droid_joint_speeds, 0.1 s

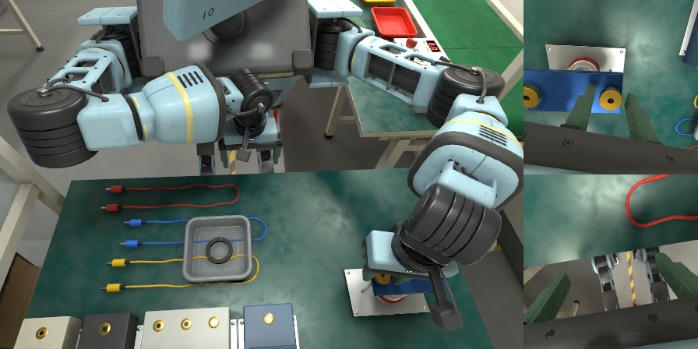R joints 144 6 -93 122 105 -79 115, 305 33 47, 0 1 -100, 0 -100 -1, 110. L joints 141 32 -91 72 100 -100 -152, 623 226 128, 0 -1 -100, -23 -97 1, 39. Torso joints 265. Base. Camera 740 -3 644, -55 8 -83, 11 99 2

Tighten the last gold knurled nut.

[0.00, 0.00, 0.00, 0.00, 0.00, 0.00, 0.00, 0.00, 0.00, 0.00, 0.01, 0.01, -0.01, 0.00, 0.95, 0.65, 0.000, 0.000, 0.000, 0.00]
